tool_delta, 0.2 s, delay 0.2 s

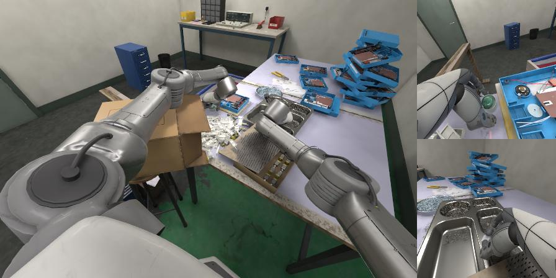R 345 524 652, -11 85 52, 98 -1 22, 1, tips 18 43 122, 18 73 123, 7 48 68, -11 46 60. L 22 544 807, 13 95 30, 92 0 -39, 32, tips 13 -17 134, 16 -84 136, 7 -47 80, -11 -44 71. Camera 1315, 0 71 70, 100 0 0

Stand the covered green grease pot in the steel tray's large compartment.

R499499501500500500499t501508497i501493498m500500500r500499501 L502500501500500500499t501498500i500502500m500500500r500500500
